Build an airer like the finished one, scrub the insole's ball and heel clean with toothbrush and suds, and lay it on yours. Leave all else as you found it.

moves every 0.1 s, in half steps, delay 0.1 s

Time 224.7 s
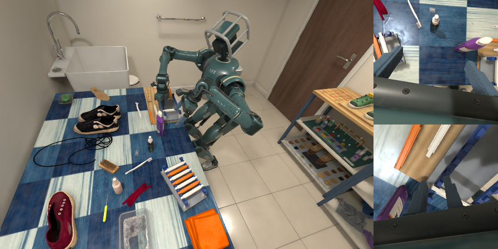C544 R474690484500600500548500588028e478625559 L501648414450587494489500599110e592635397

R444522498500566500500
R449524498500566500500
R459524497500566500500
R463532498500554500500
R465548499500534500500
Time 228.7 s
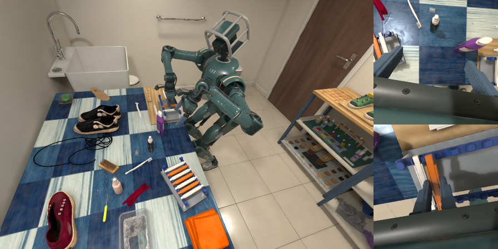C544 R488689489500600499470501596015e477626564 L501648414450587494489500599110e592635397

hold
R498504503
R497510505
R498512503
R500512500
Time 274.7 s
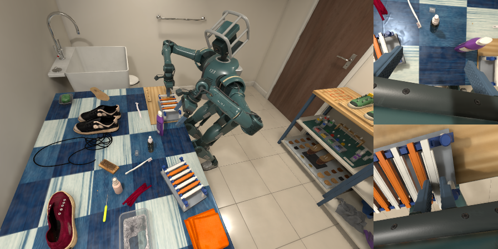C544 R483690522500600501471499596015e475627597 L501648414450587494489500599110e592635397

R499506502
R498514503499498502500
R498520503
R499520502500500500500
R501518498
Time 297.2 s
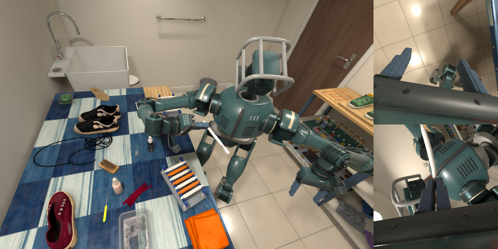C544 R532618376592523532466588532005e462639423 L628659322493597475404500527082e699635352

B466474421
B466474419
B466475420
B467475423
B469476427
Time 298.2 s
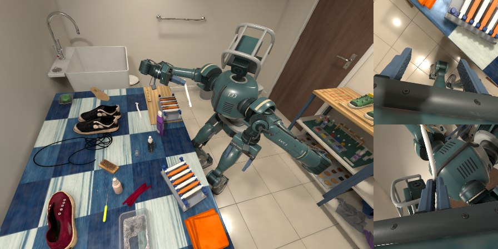C544 R510618452596523483486589544005e473639528 L568658358482597482429500570082e644635349

B496496489
B500497494
B501494489
B501488478
B502483468
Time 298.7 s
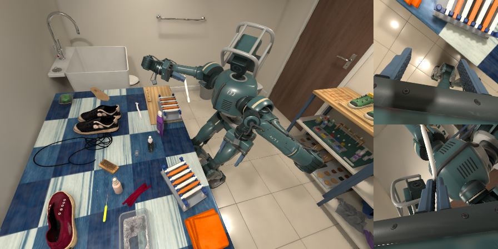C544 R510618460595524478489588545005e476639538 L562659363481597483433500574082e637635350

B502478459
B502473450
B502469443
B502466437
B502464433
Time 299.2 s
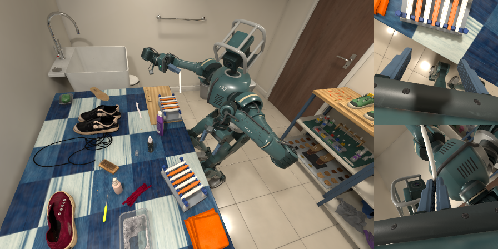C544 R501618483590524463496588546005e481639566 L537659379478597486446500584082e610635355

B502463429
B503462428
B503461427
B502462429
B502464432
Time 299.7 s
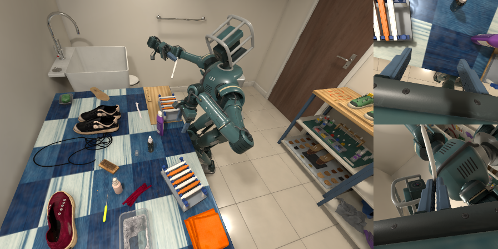C544 R495618523578523441508588546005e496639608 L504659413476597492468500595082e568635371

B502466436
B502469441
B502472448
B502477457
B502482466
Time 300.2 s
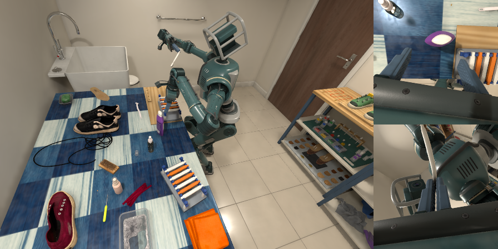C544 R499618559562523425518589543005e519639641 L483659449475597498491500600082e536635394

B502487475
B501492484
B502496491
B507497486
B516493470
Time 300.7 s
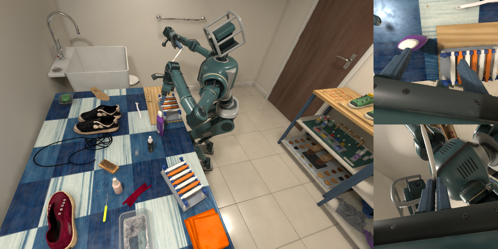C544 R502618571556523420522589541005e529639651 L477658464474597500499500600082e525635404

B524489452
B528486444
B527488448
B520491462
B509496482
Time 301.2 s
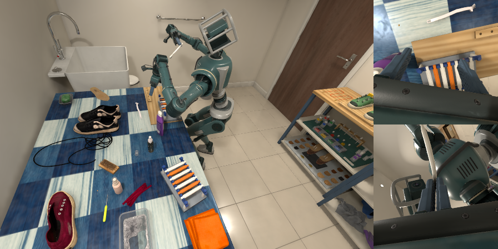C544 R499618590543523413528589537005e538639665 L458659487475597504514500599082e497635421

B502499496
B499500500
B501499497
B502499495
B504499493
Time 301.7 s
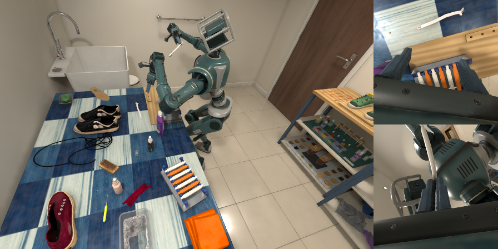C544 R499618594540524411529588537005e541639668 L454659493475597505518500598082e490635425

B505498492
B505498490
B506497489
B506497487
B507497486
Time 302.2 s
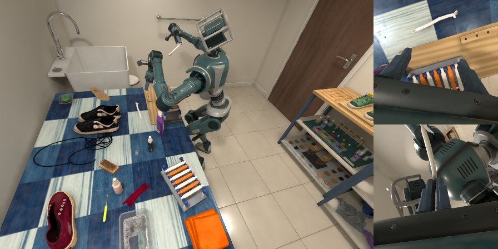C544 R499618598537524410530588536005e543639670 L451659498475597505521500598082e485635429

B507497485
B508497485
B509496484
B509496483
B509496482
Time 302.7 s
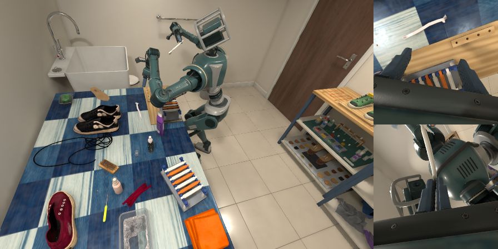C544 R500618604532524408532588534005e547639674 L446659508475597507526500596082e476635437

B509496482
B509496482
B509496482
B509496482
B510496482
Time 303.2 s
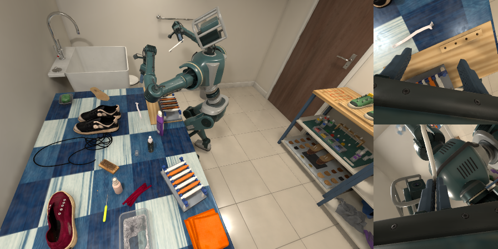C544 R500618612526523406534588532005e552639679 L440659519476597508533500595082e466635447

B510496482
B509496482
B508496483
B508497483
B508497484
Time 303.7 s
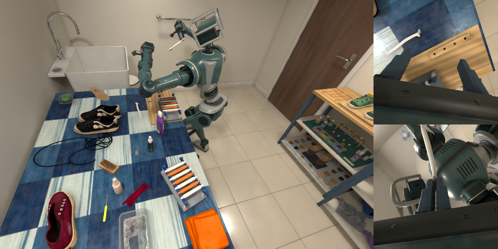C544 R502618620520523405536588529005e558639683 L436659531476597510539500592082e457635457

B508497485
B507497487
B506497488
B506497489
B505498490
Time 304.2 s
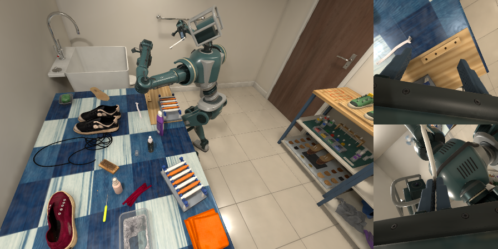C544 R503618626515523404538588528005e562639686 L432659541477597511543500590082e450635466

B504498492
B503499493
B503499494
hold
B501499498
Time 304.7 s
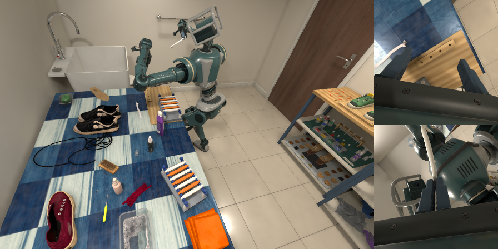C544 R504618629512523404538589526005e565639688 L431659546477597512546500589082e446635471

hold
hold
hold
hold
hold
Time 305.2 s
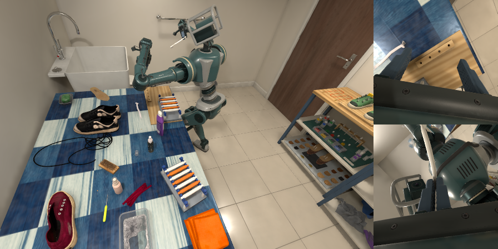C544 R504618630512523404538588526005e565639688 L431659547477597512546500589082e445635472

hold
hold
hold
hold
hold
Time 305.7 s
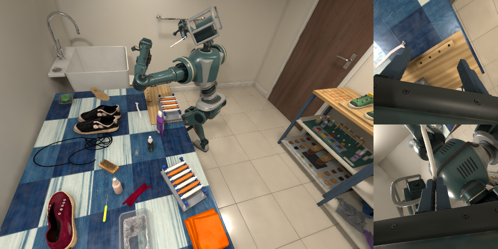C544 R504618630512523404538588526005e565639688 L431659547477597512546500589082e445635472

hold
hold
hold
hold
hold
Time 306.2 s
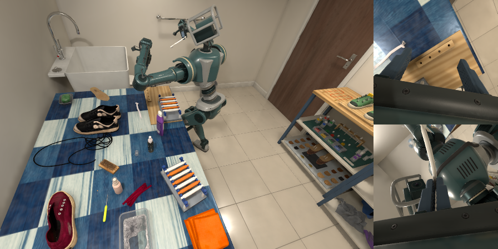C544 R504618630512523404538588526005e565639688 L431659547477597512546500589082e445635472

hold
hold
hold
hold
hold
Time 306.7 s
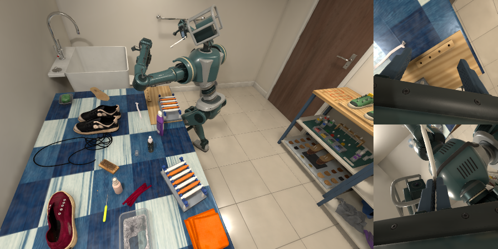C544 R504618630512523404538588526005e565639688 L431659547477597512546500589082e445635472

L459512509508498495460
L417524518514498490460
L393534519516496489460
L392536516515496491500
L393538512513494494500
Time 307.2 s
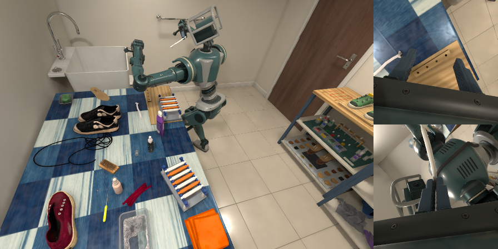C544 R504618630512524404539588526005e565639688 L417663550482597519545491589062e445637472

L391540506511492498500
L391544499508490503500
L392546494504490505500
L393548488501490506500
L393550486499490509500
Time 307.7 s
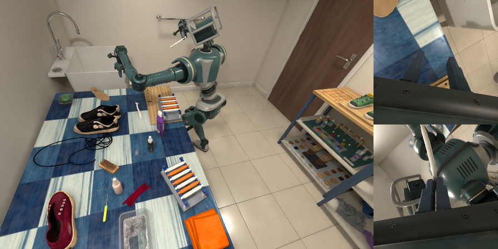C544 R504618630512524404538588526005e565639688 L390674551483595525538483591040e441639477

L393550478497490512500
L394550472494492513500e481510533
L394548465489492514500e480506539
L397544460485492516500
L411552464486492515500
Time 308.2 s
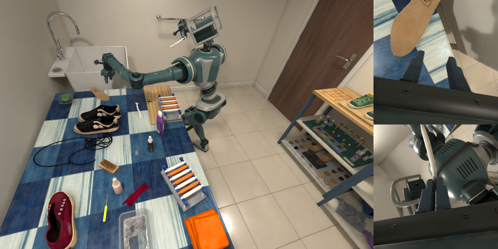C544 R504618630512524404538589526005e566639688 L362686544473594520532490594040e435642486

L431560470490494512500
L461542482
L485516493
L497500501499500502500
hold
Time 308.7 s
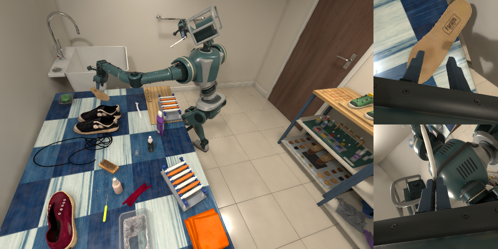C544 R504618630512523404538588526005e566639688 L348697538465593511529499596040e432646494

L497504501500500500478
L488530500
L481560500
L484568499
L491552499499500502500
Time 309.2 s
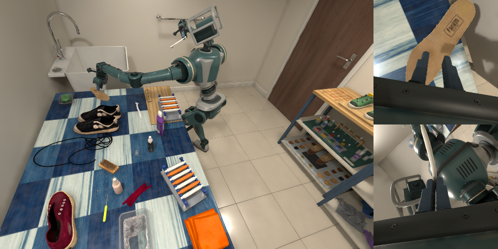C544 R504618630512524404538588526005e566639688 L346703538465593511529500596020e431648496

L497526501
L500510500
hold
hold
hold
